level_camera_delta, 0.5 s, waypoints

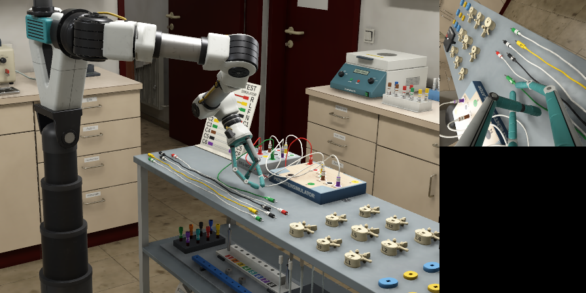R 138 717 2017, 42 79 -45, -54 62 57, 40, tips 0 53 154, 12 7 200, -11 6 199. Base. Camera 763, 0 28 96, 100 -2 0

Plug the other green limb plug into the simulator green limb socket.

R518535481500500500501i499500500m500500500 B500500500
